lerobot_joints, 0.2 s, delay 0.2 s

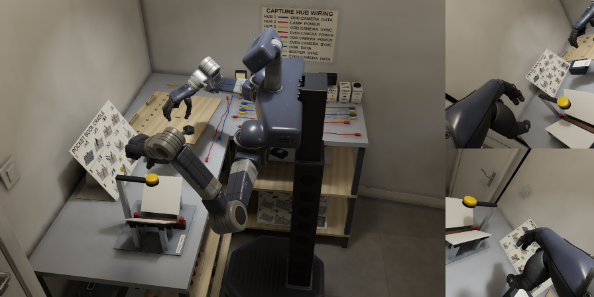R joints 26 85 -47 118 64 -99 44, 420 -24 350, 20 12 -97, 82 53 23, 60, tips 15 9 124, 24 84 125, 7 85 125, -10 40 66, -21 39 60. L joints 81 89 -28 82 110 -100 -21, 403 400 460, 28 -19 -94, -77 54 -34, 39, tips 15 -20 125, 24 -73 126, 7 -73 125, -10 -41 66, -21 -39 60. Torso joints 557. Base. Camera -67 1369 1260, 17 -78 -60, -98 -18 -5
{"right_j1.pos": 25.9, "right_j2.pos": 85.2, "right_j3.pos": -46.5, "right_j4.pos": 118.4, "right_j5.pos": 64.1, "right_j6.pos": -99.2, "right_j7.pos": 44.3, "right_grip.pos": 62, "right_thumb_x.pos": 14.9, "right_thumb_y.pos": 9.4, "right_thumb_z.pos": 124.1, "right_index_x.pos": 24.2, "right_index_y.pos": 83.7, "right_index_z.pos": 125.4, "right_middle_x.pos": 6.8, "right_middle_y.pos": 85.0, "right_middle_z.pos": 125.4, "right_ring_x.pos": -9.8, "right_ring_y.pos": 40.3, "right_ring_z.pos": 66.0, "right_little_x.pos": -21.2, "right_little_y.pos": 38.9, "right_little_z.pos": 59.8, "left_j1.pos": 81.1, "left_j2.pos": 89.0, "left_j3.pos": -28.4, "left_j4.pos": 82.1, "left_j5.pos": 109.8, "left_j6.pos": -99.8, "left_j7.pos": -20.7, "left_grip.pos": 40, "left_thumb_x.pos": 14.6, "left_thumb_y.pos": -19.9, "left_thumb_z.pos": 124.5, "left_index_x.pos": 23.7, "left_index_y.pos": -73.5, "left_index_z.pos": 125.6, "left_middle_x.pos": 6.7, "left_middle_y.pos": -73.4, "left_middle_z.pos": 125.1, "left_ring_x.pos": -9.5, "left_ring_y.pos": -40.5, "left_ring_z.pos": 66.5, "left_little_x.pos": -21.0, "left_little_y.pos": -38.7, "left_little_z.pos": 59.8, "t1.pos": 556.8, "forward.pos": 0.0, "left.pos": 0.0, "turn_left.pos": 0.0}

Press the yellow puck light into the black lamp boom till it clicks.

{"right_j1.pos": 44.9, "right_j2.pos": 78.4, "right_j3.pos": -34.4, "right_j4.pos": 122.9, "right_j5.pos": 77.0, "right_j6.pos": -98.7, "right_j7.pos": 28.6, "right_grip.pos": 63, "right_thumb_x.pos": 14.9, "right_thumb_y.pos": 9.3, "right_thumb_z.pos": 124.1, "right_index_x.pos": 24.1, "right_index_y.pos": 83.8, "right_index_z.pos": 125.4, "right_middle_x.pos": 6.8, "right_middle_y.pos": 84.8, "right_middle_z.pos": 125.4, "right_ring_x.pos": -9.9, "right_ring_y.pos": 40.5, "right_ring_z.pos": 65.1, "right_little_x.pos": -20.9, "right_little_y.pos": 38.8, "right_little_z.pos": 59.8, "left_j1.pos": 81.1, "left_j2.pos": 89.1, "left_j3.pos": -28.5, "left_j4.pos": 82.0, "left_j5.pos": 109.7, "left_j6.pos": -99.9, "left_j7.pos": -20.7, "left_grip.pos": 40, "left_thumb_x.pos": 14.7, "left_thumb_y.pos": -20.4, "left_thumb_z.pos": 123.7, "left_index_x.pos": 23.6, "left_index_y.pos": -72.9, "left_index_z.pos": 124.9, "left_middle_x.pos": 6.6, "left_middle_y.pos": -73.5, "left_middle_z.pos": 125.0, "left_ring_x.pos": -9.6, "left_ring_y.pos": -40.6, "left_ring_z.pos": 66.5, "left_little_x.pos": -20.7, "left_little_y.pos": -38.7, "left_little_z.pos": 59.7, "t1.pos": 556.4, "forward.pos": 0.0, "left.pos": 0.0, "turn_left.pos": 0.0}
